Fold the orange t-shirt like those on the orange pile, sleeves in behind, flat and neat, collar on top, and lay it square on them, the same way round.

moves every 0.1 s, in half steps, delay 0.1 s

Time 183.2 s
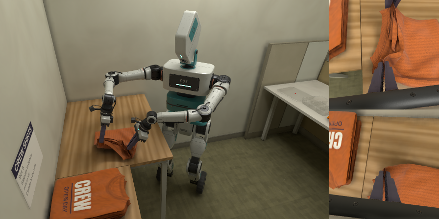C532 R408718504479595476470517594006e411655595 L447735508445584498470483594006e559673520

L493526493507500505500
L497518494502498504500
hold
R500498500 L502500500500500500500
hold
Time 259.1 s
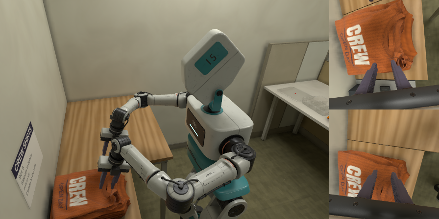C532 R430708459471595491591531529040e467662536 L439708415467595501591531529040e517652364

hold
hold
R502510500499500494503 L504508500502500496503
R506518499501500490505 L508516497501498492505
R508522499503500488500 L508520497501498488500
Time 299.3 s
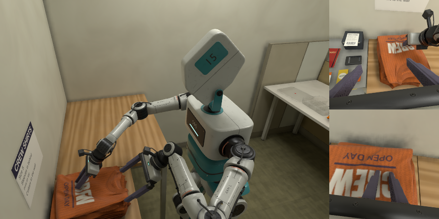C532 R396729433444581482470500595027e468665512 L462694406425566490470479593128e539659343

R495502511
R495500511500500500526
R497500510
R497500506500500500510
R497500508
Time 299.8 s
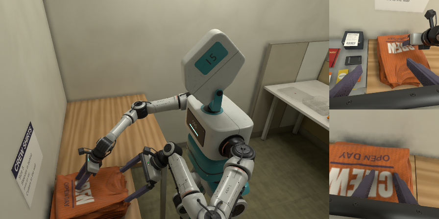C532 R395729436444581483470499595062e467665514 L462694406425566490470479593128e539659343

R497500510500500500509
R495500511
R497502510500500500509
R497502510
R497500508500500500509
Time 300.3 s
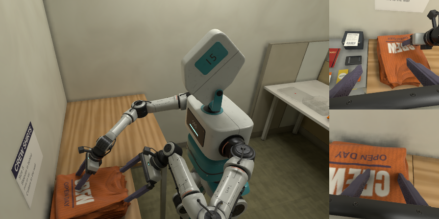C532 R394729438444581483470499595080e467665516 L462694406425566490470479593128e539659343

R497500510
R497500510502500500509
R495500511
R497500508500500500509
R497500510
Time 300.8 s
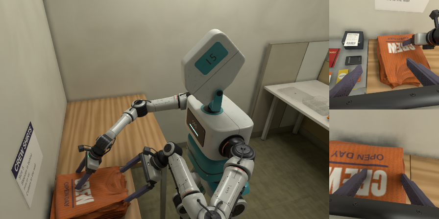C532 R393729441444581483470499595106e467665518 L462694406425566490470479593128e539659343

R497502508
R497502506
hold
hold
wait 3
R500488500500500500500
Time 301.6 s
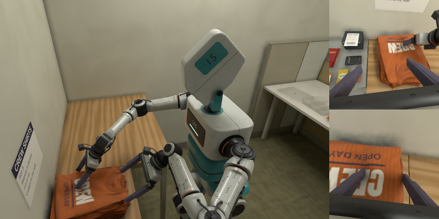C532 R393729442444581483470499595107e467665519 L462694406425566490470479593128e539659343

R500476500498500500500
R500468500
R500468500500500500490
R494478499500500502500
R486490499498500504477
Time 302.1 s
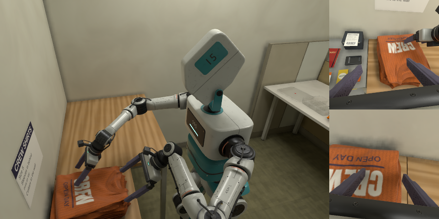C532 R393722442443581482470500595106e466662520 L462694406425566490470479593128e539659343

R482496498498500504500
R480496500498500504472
R480494498497500506500
R478494498497500508485
R478496498499500508500
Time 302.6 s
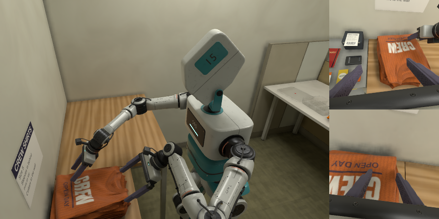C532 R387721442440577481470500595058e466663520 L462694406425566490470479593128e539659343

R478496498499500508485
R478494498497500506500
R478492498497500506486
R478494498499500508500
R480496498499500506490
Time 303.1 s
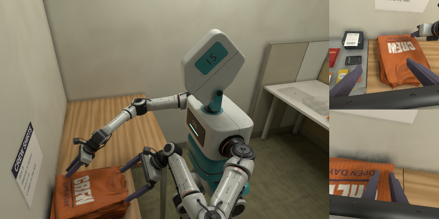C532 R381719442434573479470500595024e466663518 L462694406425566490470479593128e539659343

R482496500499500506500
R484494500499500506500
hold
hold
hold
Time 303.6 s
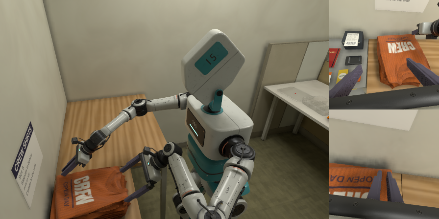C532 R377718441431570479470499595014e467664517 L462694406425566490470479593128e539659343

L481506496498500500490
L461514490496500500478
L449520489494500499500
L447520489494500499464
L442518488494500499500
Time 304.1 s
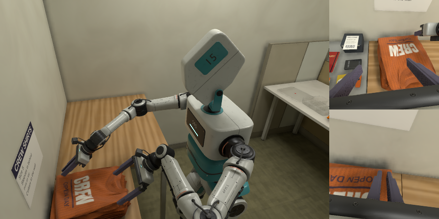C532 R377718442431570479470499595014e467664517 L451698404426566487470484594111e536660345

L438520486492500499465e476496517
L436522486492500499500e474496519
L434520486492500499485
L432522485492500499500
L430522485492502499484
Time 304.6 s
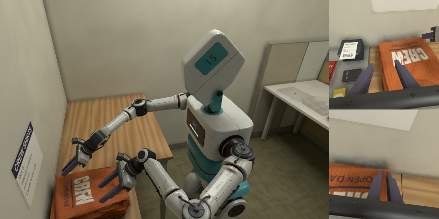C532 R377718442431570479470499595014e467664517 L433704399427566482469492595061e528661352

L430524485492502499500
L432524485492500499485
L432524487492500499500
L432524487492500499494
L437528488
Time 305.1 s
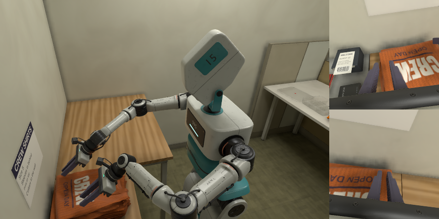C532 R377718442431570479470499595014e467664517 L414711395429566477469500595024e519663362

L443530490500500502495e475506535
R496504498 L447532489500500502500e481508532
R494510497 L449530491500500502495
R494514497 L455530494
R492514499 L461524494
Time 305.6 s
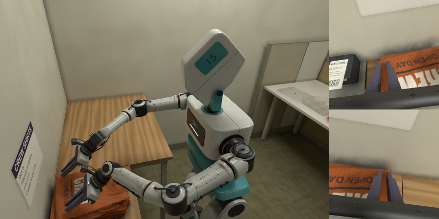C532 R376720441431570479470499595014e467664516 L399719392428566477469500595014e513666372

R494514499 L478518496
R496514496 L492516501
R496516496 L500514500
R498518500 L500516500
R500518500498500500500 L500518500
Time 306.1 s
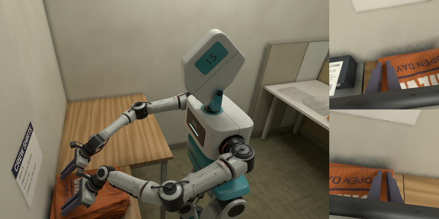C532 R375724441431570479470499595014e468667513 L396724392428565477469500595014e512669375

R500518500 L500520502
R500518502 L500518500
R500516500 L500518500
R500514500 L500516500
R500512500 L500514500
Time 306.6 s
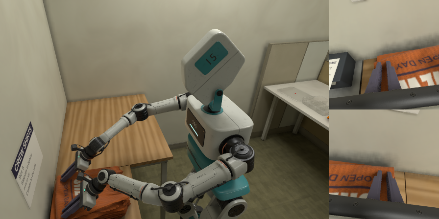C532 R375729441431569478470500595014e468669513 L396729392428565477469500595014e512671376

hold
hold
R500502500
hold
L500502498
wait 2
L500504498
hold
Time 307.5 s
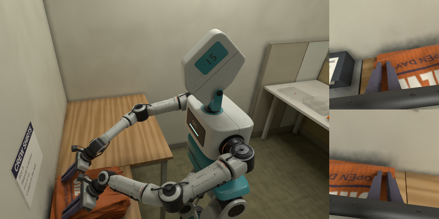C532 R375730441431569478470500595014e468669513 L396730392428565477469500595014e512672376

L500502498
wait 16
R500502500 L500504500
L500506500
R500504500
hold
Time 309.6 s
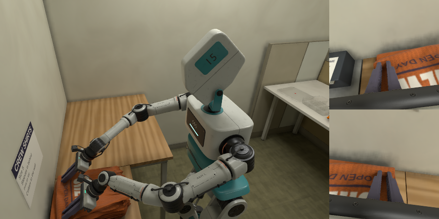C532 R375730441431569478470500595014e468669513 L396730392428565477469500595014e512672376

hold
hold
L500504498
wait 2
L496504498
R498502502 L494504499
L492504501
R496502502 L490504501
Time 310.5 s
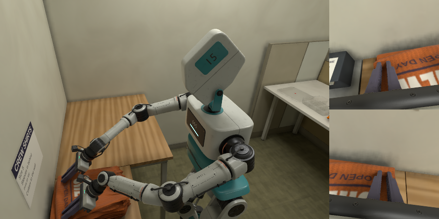C532 R375730441431569478470500595014e468669513 L395730392428565477469500595014e511672377

R496502504 L488504501
R496502504 L486504501
R496502504 L486504501
L486502503
R496502504 L486502501
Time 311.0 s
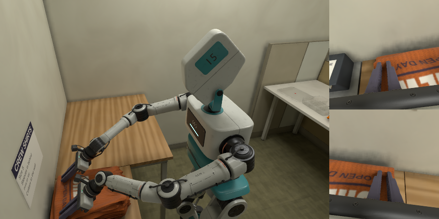C532 R374730442431569478470500595014e468669513 L393730392428565477469500595014e510672381

L486504501
R496504504 L488504503
L488504503
L488504501
R498502502 L490504503
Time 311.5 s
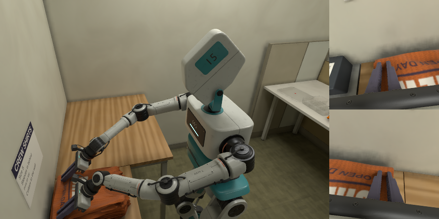C532 R374730442431569478470500595014e468670514 L390730392428565477469500595014e508672385

hold
R498502502
hold
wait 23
R498496500 L496496500
R498486500 L496486500
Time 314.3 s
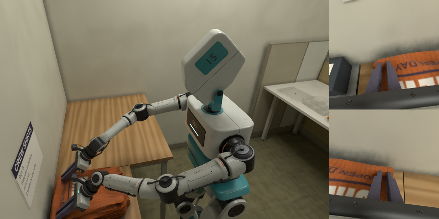C532 R374730443431569478470500595014e468669514 L389730392428565477469500595014e508672385

R498476500 L498478500
R502470500 L502470502
R514470503502500498500 L513470507502500496500
R527474505502500496500 L525474512501500494500
R533474509501500494500 L533474513501500492500
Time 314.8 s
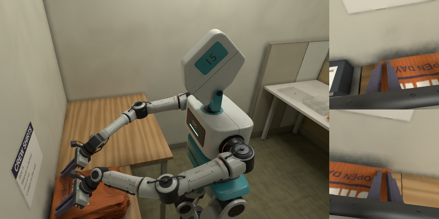C532 R376723443432570479470500595014e467666518 L391724393429567477469500595014e509668381

R537472510503500492500e495474527 L538472514503500492500
R543474512503500492500e495470529 L542472516503500490500
R548478513503500492500e500480536 L546476518503500490500
R552484517503500492500 L550480521503500492500
R554484517501500492500 L554486521503500492500
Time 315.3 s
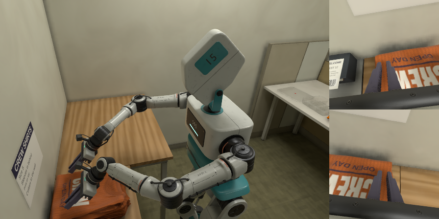C532 R388716447437575480470500595014e466660527 L403716397435573479469500595014e512663373

R554486517501500494500 L554488521503500490500
R552488517503500494500 L552488519503500490500
R550490515503500494500 L550488519503500492500
R548490513501500494500 L548490517503500492500e508484483
R544490514501500494500 L542492516503500492500
